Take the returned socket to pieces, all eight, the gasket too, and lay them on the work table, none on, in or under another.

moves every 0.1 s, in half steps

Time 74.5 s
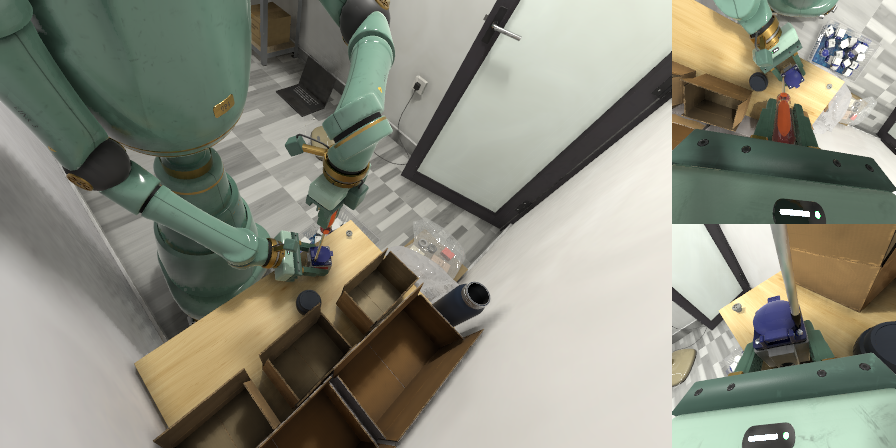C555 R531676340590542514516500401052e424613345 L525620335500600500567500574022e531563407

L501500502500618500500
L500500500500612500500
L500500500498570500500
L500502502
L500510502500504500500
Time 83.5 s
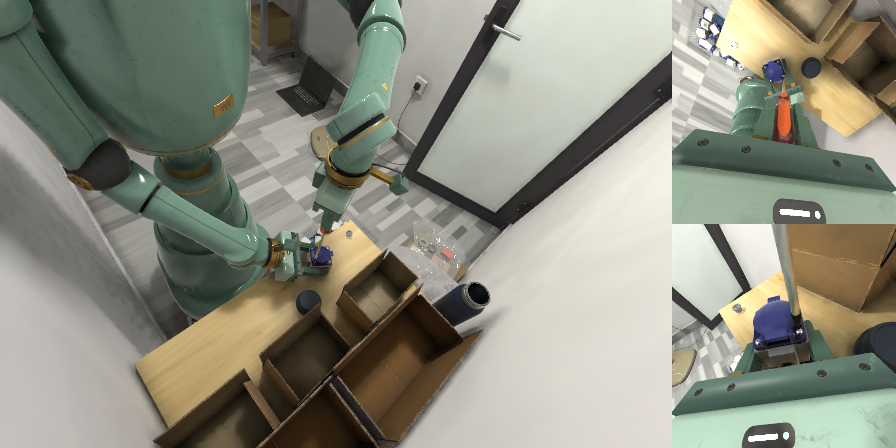C555 R531676339590542514516500401052e425612345 L526620334500600500449499414022e533554405

L499498498500618500500
L497500497500620500500
L496500499498618500500
L496500501498618500500
L496498501499620498500
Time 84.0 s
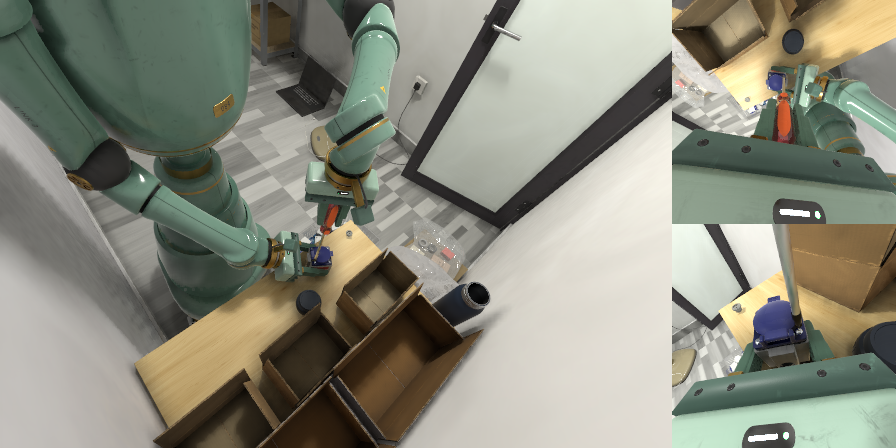C555 R531676339590542514516500401052e424612345 L526620333500600500400500508022e531559405

L496498501500620498500
L496500501500618500500
L498500501500618500500
L497500503498620500500
L497498503498620500500
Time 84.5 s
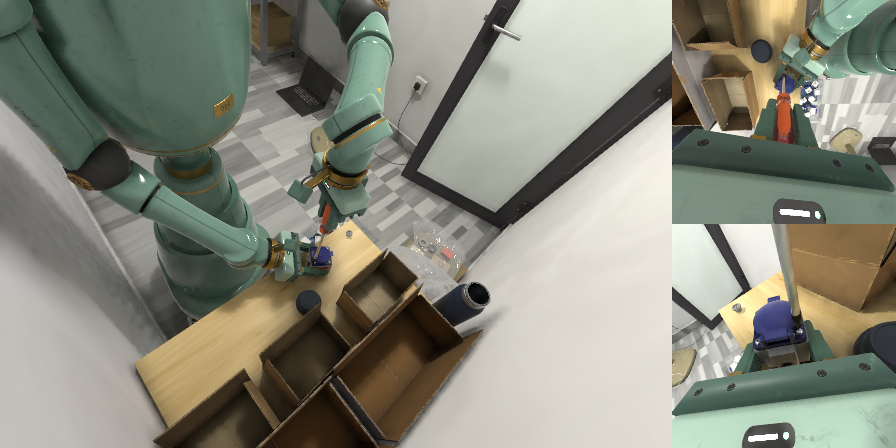C555 R531676339590542514516500401052e425612345 L525620334500600500463500593022e530562406

L499500504500620500500
L500500502500620500500
L500498502498618500500
L499498504498618500500
L501500504498618500500
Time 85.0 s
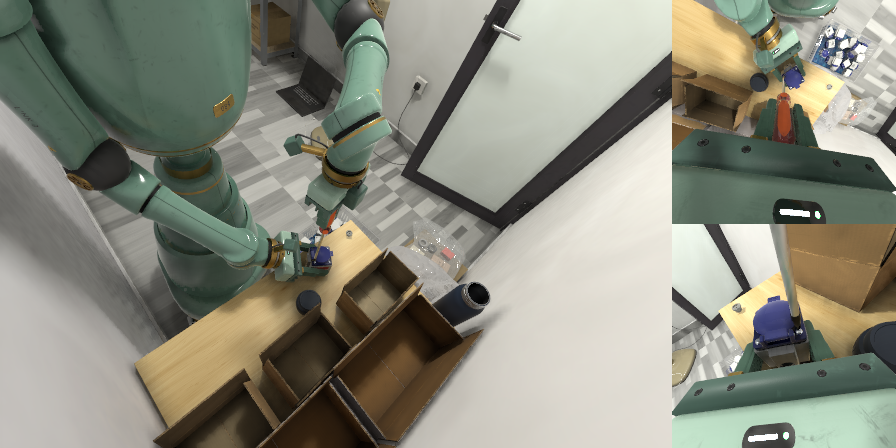C555 R531676339590542514516500401052e425612345 L525620335500600500567500574022e529566407

L503500503498618500500
L501500502500612500500
L500500502500568500500
L500502500500526500500
L500510500
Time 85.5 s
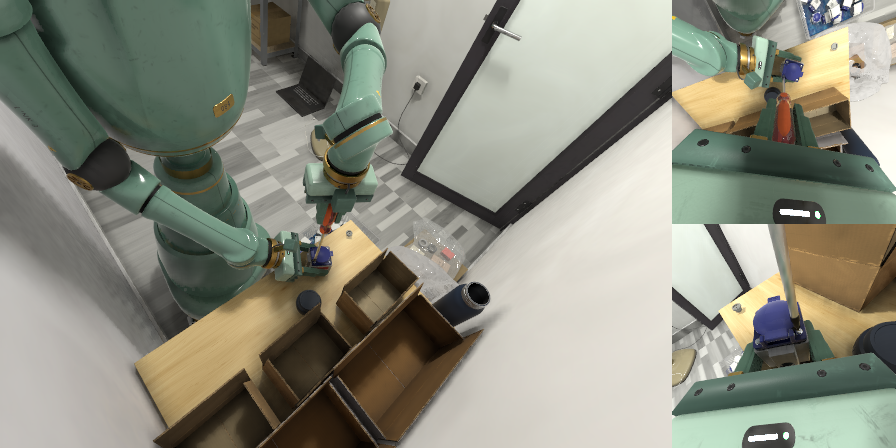C555 R531676339590542514516500401052e425612345 L525621335500600500598500518022e528568407

L500514500
L500510502
L500510502
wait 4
R500498502
hold
hold
L498510501500450500500
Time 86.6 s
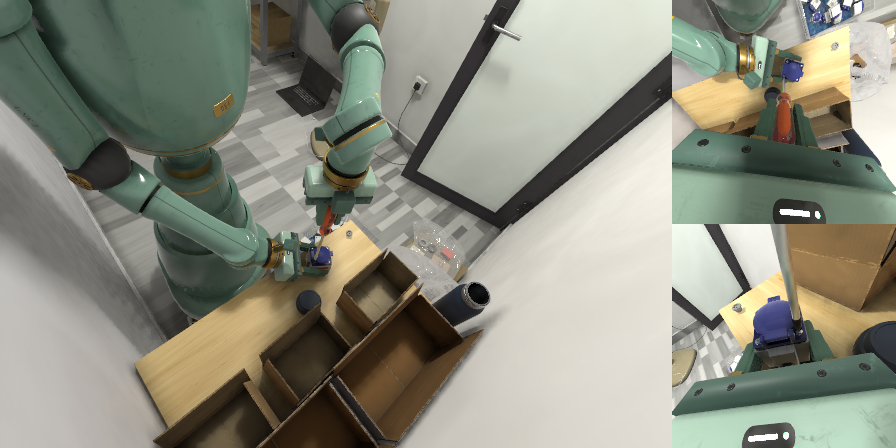C555 R531676339590542515516500401052e425612345 L525621335500600500598500518022e528568407

L496510501500400500500
L496510499500378500500
L498510500500376500500
L498510500500376500500
L498510500500378500500
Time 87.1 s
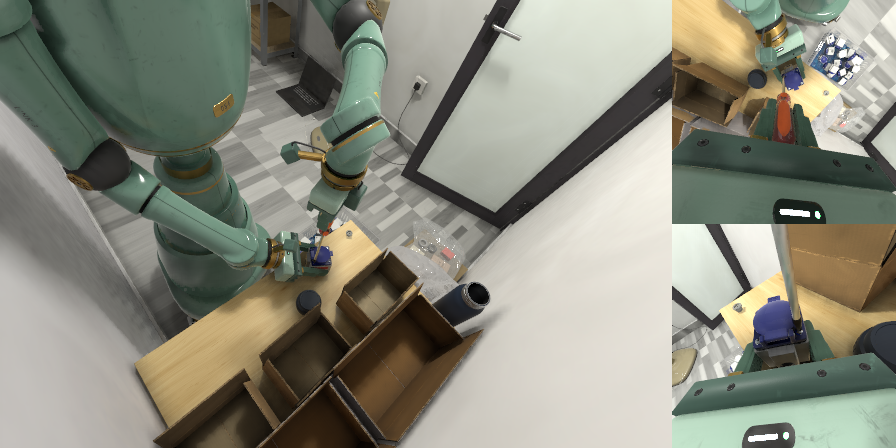C555 R531676340590542515516501401052e425612345 L525621334500600500537500593022e528566406

L499510498500376500500
L500510498500376500500
L500510498500376500500
L502510499500376500500
L502510499500378500500
